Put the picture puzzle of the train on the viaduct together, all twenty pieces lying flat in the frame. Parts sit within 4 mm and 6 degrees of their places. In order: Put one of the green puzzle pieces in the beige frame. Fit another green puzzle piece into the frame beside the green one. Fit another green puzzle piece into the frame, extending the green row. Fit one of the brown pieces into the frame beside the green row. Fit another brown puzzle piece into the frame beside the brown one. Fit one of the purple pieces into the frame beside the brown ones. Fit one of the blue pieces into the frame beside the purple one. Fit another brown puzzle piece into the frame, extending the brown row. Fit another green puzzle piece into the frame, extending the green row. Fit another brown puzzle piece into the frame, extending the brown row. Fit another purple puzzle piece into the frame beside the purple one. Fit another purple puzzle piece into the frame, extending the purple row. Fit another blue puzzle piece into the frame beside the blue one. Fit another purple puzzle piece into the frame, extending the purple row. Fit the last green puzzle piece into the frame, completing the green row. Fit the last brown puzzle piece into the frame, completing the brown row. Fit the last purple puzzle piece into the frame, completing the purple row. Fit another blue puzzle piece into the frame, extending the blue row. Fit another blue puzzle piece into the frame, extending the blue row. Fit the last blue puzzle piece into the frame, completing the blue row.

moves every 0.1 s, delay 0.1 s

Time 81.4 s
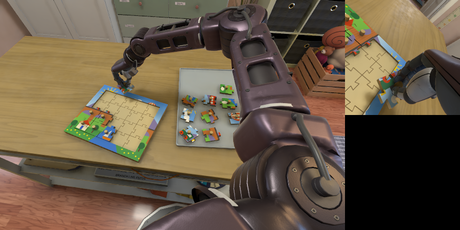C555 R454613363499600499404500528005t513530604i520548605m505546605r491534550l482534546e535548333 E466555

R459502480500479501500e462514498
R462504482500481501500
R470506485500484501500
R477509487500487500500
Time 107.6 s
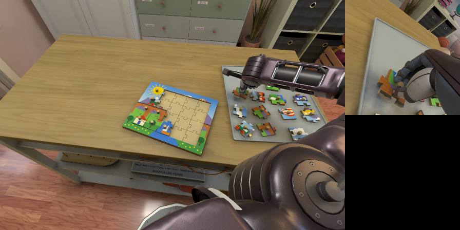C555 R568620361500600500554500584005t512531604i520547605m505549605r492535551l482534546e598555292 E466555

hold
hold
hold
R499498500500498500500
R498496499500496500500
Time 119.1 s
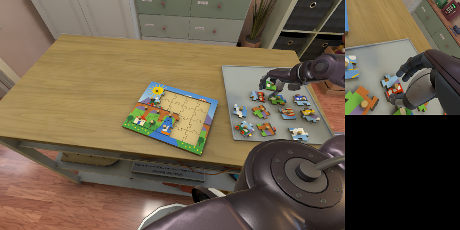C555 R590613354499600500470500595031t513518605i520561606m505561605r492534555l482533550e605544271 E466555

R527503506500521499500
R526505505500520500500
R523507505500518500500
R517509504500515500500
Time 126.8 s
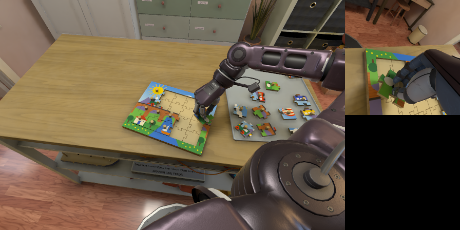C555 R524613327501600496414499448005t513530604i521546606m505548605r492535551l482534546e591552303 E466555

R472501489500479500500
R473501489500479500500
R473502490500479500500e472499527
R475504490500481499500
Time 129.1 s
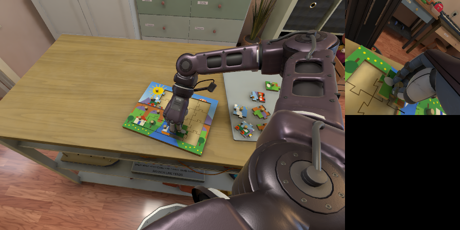C555 R506621320502600496455498411005t513530604i521546606m505548605r492535551l482534546e570555322 E466555

R499506499
R499505499
R499505499
R499505499
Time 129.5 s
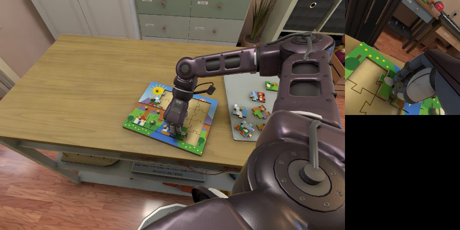C555 R506624320502600496455498411005t513530604i521546606m505548605r492535551l482534546e569556323 E466555

R499504499
R499502499
hold
R499500499
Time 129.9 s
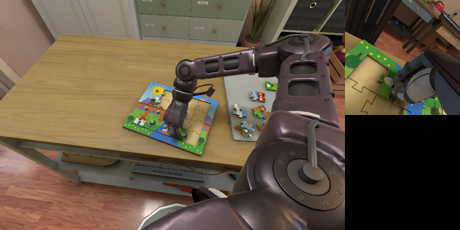C555 R505626320502600496455498411005t513530604i521546606m505548605r492535551l482534546e568557323 E466555

hold
hold
R500499499t501502499i499498499
R500498499t500499500i500500501m500499500
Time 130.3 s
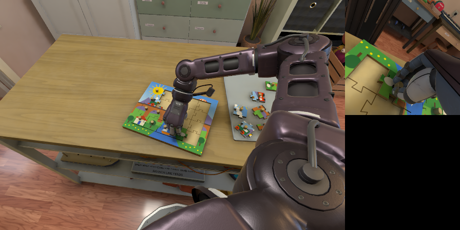C555 R505626320502600496455498411005t513530604i521546606m505548605r492535551l482534546e568557323 E466555

R499497499t500498500i500502500m500502500
R499496499t500496500i500504500m500505500
R499494499t500490500i500513499m500512500r500500501l500500501
R500490499500501500500r500500502
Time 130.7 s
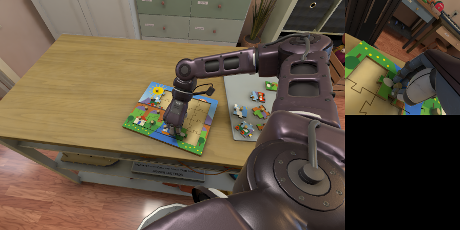C555 R505624320502600496455498411011t513526604i520548606m505551605r492535551l482534546e569556323 E466555

R503484500500503500500i500510499l500500502
R507479501501507500500i500505500r500500502
R517479504501511500500m500501500
R529482508500515500500r500500502l500500501
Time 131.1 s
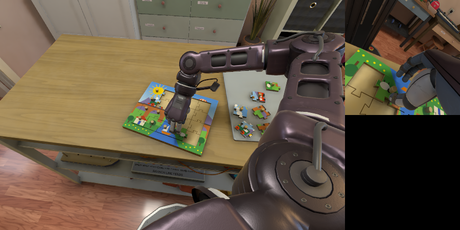C555 R507618321502600497449498414029t512518604i520561605m505560605r492535553l482534548e572554321 E466555

R540487511500518500500l500500501
R545492513501520500500
R547496513501521500500i499499500r500499501
R548498513501521500500
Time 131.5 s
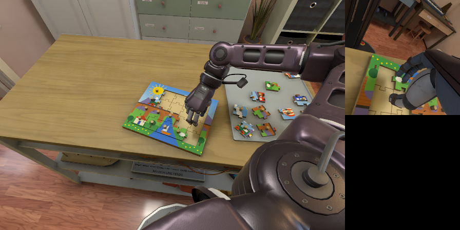C555 R523613325501600497429498430030t512518604i520561605m505560605r492535554l482534549e586552309 E466555

R548500514501521500500l500499501e526501464
R548500514500521499500
R547500514500521499500
R548499514501521499500
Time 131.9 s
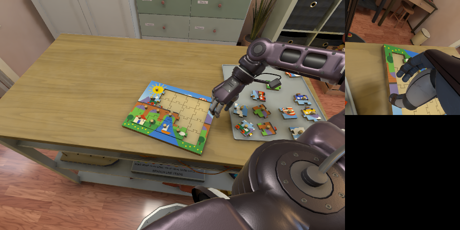C555 R543612331500600497411499454030t512518604i520560605m505560605r492534555l482533550e597551294 E466555

R547500514501521500500
R548500514501521500500
R548501514501521499500
R546502513501520499500
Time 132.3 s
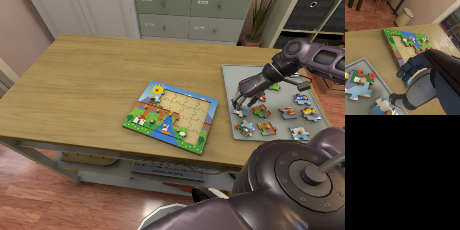C555 R563612336499600499402499482030t512518604i520560605m505560605r492534555l482533550e601549284 E466555

R543504513501519499500
R538506512501518499500
R531509509500515499500
R522511506500512499500
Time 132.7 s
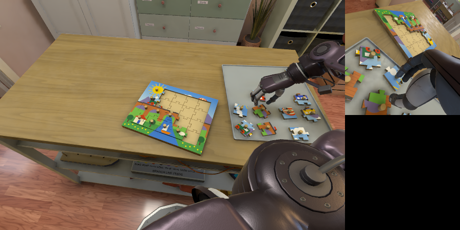C555 R582614342499600500401499510030t512518604i520560605m505560605r492534555l482533550e603549280 E466555

R511511504501508499500
R504509502501505499500
hold
R499501500
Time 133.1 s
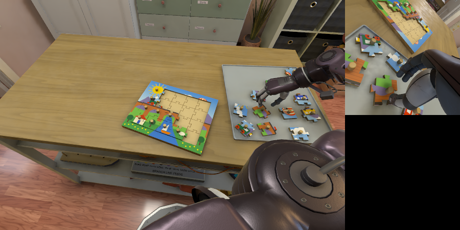C555 R585618343500600500402500518030t512518604i520560605m505560605r492534555l482533550e603550280 E466555

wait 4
R498499500
hold
hold
hold
R499505500t500505500i500495500m500496500
R499510500
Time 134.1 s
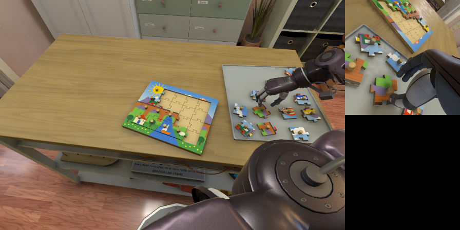C555 R585618343500600500402500518030t512518604i520560605m505560605r492534555l482533550e603550280 E466555

R499514500i500494500m500496500
R499515500t500504500i500494500m500496500
R499513500t500504500i500494500m500496500
R499508500i500494499m500496500
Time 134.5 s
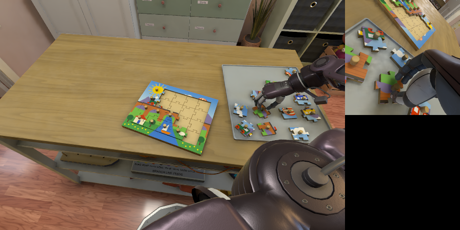C555 R585625343500600500402500518016t513524604i520552606m505554605r492534555l482533550e602551283 E466555

R499504499t500504500i500495499m500496500
Rt500504500i500497500m500496500
Rt500504500m500496500
Rt500504500m500497500
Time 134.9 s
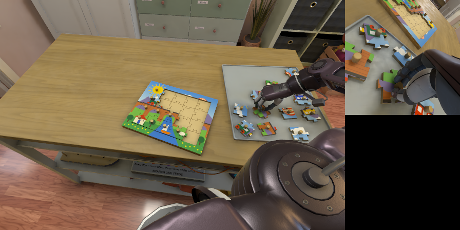C555 R585626343500600500402500518009t513528604i520548605m505550605r492534555l482533550e602552283 E466555

Rt500503499i500498499m500499499
R499499500t501505498r500500498l501500498
R498496500t501506498i499496499m500498499
R498492500r500500497
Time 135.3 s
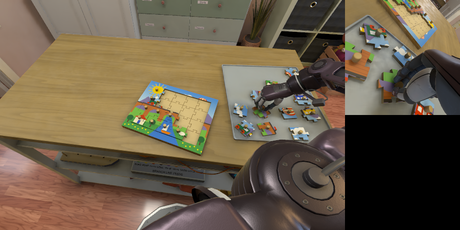C555 R585625343500600500402500518006t513530604i520548605m505549604r492534554l482533548e602552283 E466555

R499486499i499495499l500500498
R499481499r500500498
R499480500r500500498l500500498
R499483500r500501498l500501499
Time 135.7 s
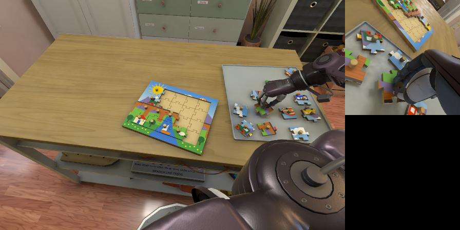C555 R585620343500600500402500518005t513530604i520547606m505548604r492533552l482533547e603550281 E466555

R499490500
hold
hold
hold
R497497499500499500500
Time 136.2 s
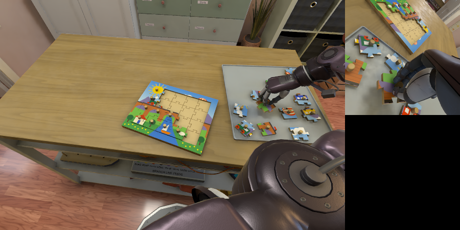C555 R585616343500600500402500518005t513530604i520547606m505548604r492534550l482534546e603549280 E466555

R494493499500498500500
R486491498500495500500
R477491496499493500500
R466492495499490501500
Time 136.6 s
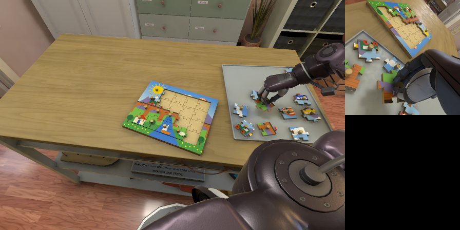C555 R582614342500600500401500514005t513530604i520547606m505548604r492534550l482534546e603549279 E466555

R458494493499488501500
R450496492499486501500
R445498491498485501500
R443499492498485501500
